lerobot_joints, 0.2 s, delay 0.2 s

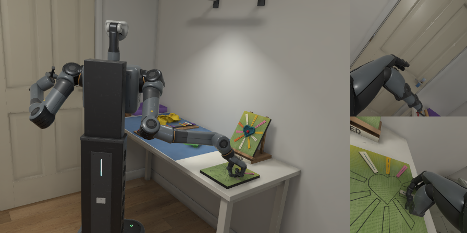R joints -50 2 64 101 38 -49 13, -137 -679 18, 0 1 -100, 6 -100 -1, 0, tips 16 40 107, 24 49 108, 6 44 66, -13 40 59. L joints -51 15 46 141 -95 22 -134, 365 422 381, 91 -40 -12, -41 -90 -11, 96, tips 17 13 122, 29 -106 123, 6 -107 125, -18 -107 121. Torso joints 682. Camera -1472 -352 683, 96 0 -27, 3 -100 8
{"right_j1.pos": -50.3, "right_j2.pos": 1.6, "right_j3.pos": 64.4, "right_j4.pos": 100.8, "right_j5.pos": 38.5, "right_j6.pos": -49.4, "right_j7.pos": 12.7, "right_grip.pos": 0, "right_thumb_x.pos": 16.4, "right_thumb_y.pos": 39.8, "right_thumb_z.pos": 107.0, "right_index_x.pos": 24.1, "right_index_y.pos": 49.0, "right_index_z.pos": 108.2, "right_middle_x.pos": 5.6, "right_middle_y.pos": 44.0, "right_middle_z.pos": 66.3, "right_ring_x.pos": -13.2, "right_ring_y.pos": 39.9, "right_ring_z.pos": 59.0, "left_j1.pos": -50.7, "left_j2.pos": 15.2, "left_j3.pos": 46.2, "left_j4.pos": 140.8, "left_j5.pos": -94.6, "left_j6.pos": 21.9, "left_j7.pos": -133.8, "left_grip.pos": 100, "left_thumb_x.pos": 16.8, "left_thumb_y.pos": 12.6, "left_thumb_z.pos": 122.0, "left_index_x.pos": 29.1, "left_index_y.pos": -105.9, "left_index_z.pos": 123.5, "left_middle_x.pos": 5.6, "left_middle_y.pos": -106.9, "left_middle_z.pos": 124.6, "left_ring_x.pos": -18.0, "left_ring_y.pos": -107.0, "left_ring_z.pos": 121.0, "t1.pos": 681.7}

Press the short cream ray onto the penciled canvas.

{"right_j1.pos": -51.2, "right_j2.pos": 3.3, "right_j3.pos": 65.2, "right_j4.pos": 101.5, "right_j5.pos": 39.5, "right_j6.pos": -51.3, "right_j7.pos": 13.4, "right_grip.pos": 12, "right_thumb_x.pos": 16.7, "right_thumb_y.pos": 26.6, "right_thumb_z.pos": 108.0, "right_index_x.pos": 25.4, "right_index_y.pos": 66.4, "right_index_z.pos": 108.9, "right_middle_x.pos": 5.6, "right_middle_y.pos": 43.8, "right_middle_z.pos": 74.1, "right_ring_x.pos": -13.2, "right_ring_y.pos": 39.9, "right_ring_z.pos": 65.9, "left_j1.pos": -50.8, "left_j2.pos": 15.2, "left_j3.pos": 46.2, "left_j4.pos": 140.9, "left_j5.pos": -94.6, "left_j6.pos": 21.9, "left_j7.pos": -133.8, "left_grip.pos": 100, "left_thumb_x.pos": 16.8, "left_thumb_y.pos": 12.6, "left_thumb_z.pos": 122.0, "left_index_x.pos": 29.1, "left_index_y.pos": -105.9, "left_index_z.pos": 123.5, "left_middle_x.pos": 5.6, "left_middle_y.pos": -106.9, "left_middle_z.pos": 124.6, "left_ring_x.pos": -18.0, "left_ring_y.pos": -107.0, "left_ring_z.pos": 121.0, "t1.pos": 682.0}
